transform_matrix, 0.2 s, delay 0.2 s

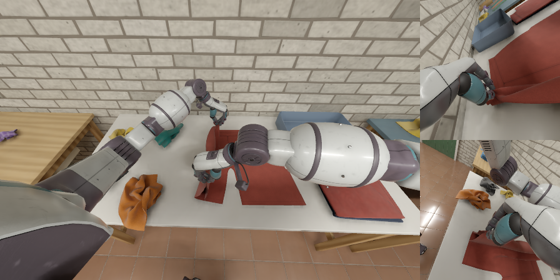R 404 138 977, 0 1 -100, -4 100 1, 0, tips 20 54 151, 28 69 154, 6 66 152. L 806 238 899, 0 0 -100, -55 84 0, 0, tips 23 -53 152, 32 -70 154, 6 -66 153. Base. Head 22 48. Camera 161 29 1489, 62 25 -74, 37 -93 0
right matrix: -0.999 -0.035 -0.002 0.404 -0.035 0.999 0.013 0.138 0.001 0.013 -1.000 0.977; gripper: 0.000; thumb: 0.020 0.054 0.151; index: 0.028 0.069 0.154; middle: 0.006 0.066 0.152
left matrix: -0.836 -0.549 0.000 0.806 -0.549 0.836 0.001 0.238 0.000 0.001 -1.000 0.899; gripper: 0.000; thumb: 0.023 -0.053 0.152; index: 0.032 -0.070 0.154; middle: 0.006 -0.066 0.153
base: 0.000 0.000 0.000
head: 0.382 0.836

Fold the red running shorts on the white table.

right matrix: -0.999 -0.035 -0.005 0.421 -0.035 0.999 0.009 0.092 0.005 0.009 -1.000 0.994; thumb: 0.025 0.079 0.140; index: 0.029 0.050 0.146; middle: 0.006 0.060 0.149
left matrix: -0.831 -0.556 0.000 0.815 -0.556 0.831 0.001 0.211 0.000 0.001 -1.000 0.908; thumb: 0.025 -0.079 0.139; index: 0.029 -0.050 0.145; middle: 0.006 -0.060 0.150
head: 0.379 0.835
